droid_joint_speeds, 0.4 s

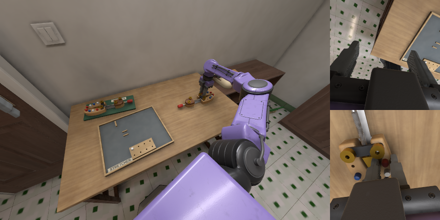R joints 119 79 44 59 -48 -94 -72, 437 -686 46, 0 0 -100, 97 -23 0, 23. L joints 142 9 18 57 16 -108 44, 600 240 317, 0 0 -100, 0 -100 0, 94. Torso joints 639. Base. Head -39 49. Camera 111 -49 593, 51 -41 -75, -63 -78 0

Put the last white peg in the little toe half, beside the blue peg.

[0.36, 0.18, 0.05, 0.35, -0.13, -0.37, 0.40, 0.76, 0.00, 0.00, 0.00, 0.01, 0.00, 0.00, 0.00, 0.00, 0.000, 0.000, 0.000, 0.000, 0.00, 0.00]
